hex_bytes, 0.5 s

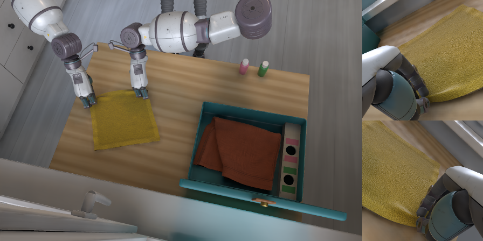R -430 1094 552, 0 100 -1, 17 -1 -99, 0, tips 23 53 149, 29 73 152, 6 72 151. L -217 1093 586, 0 100 0, -17 0 99, 1, tips 23 -52 149, 29 -73 152, 6 -73 151. Camera 1873, -4 93 37, 100 4 0

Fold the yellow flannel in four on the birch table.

80085080B800800800FFF7FC8437E77FF7C07F37FE7C37F48017B98117EB7F1803FFF7FD7BB7F080684A7F8809840809
